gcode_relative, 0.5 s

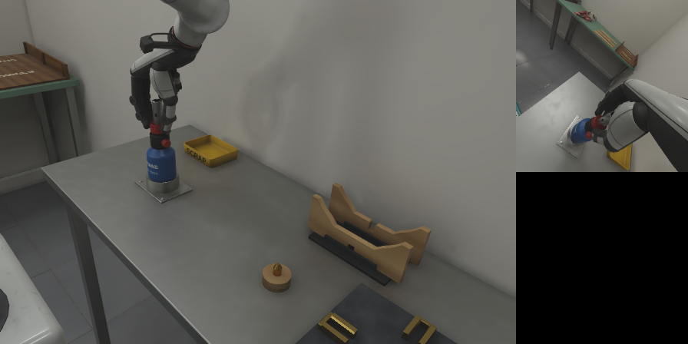R 533 200 172, 2 -1 -100, -9 100 -1, 29, tips 21 41 176, 34 91 177, 9 92 178, -14 61 79, -31 59 72. Base. Camera 103 -529 525, 63 60 -50, 71 -70 5

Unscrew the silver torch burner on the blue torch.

G91 G1 X0.5 Y0.0 Z0.8 A0.2 B0.1 C32.4 S14.3
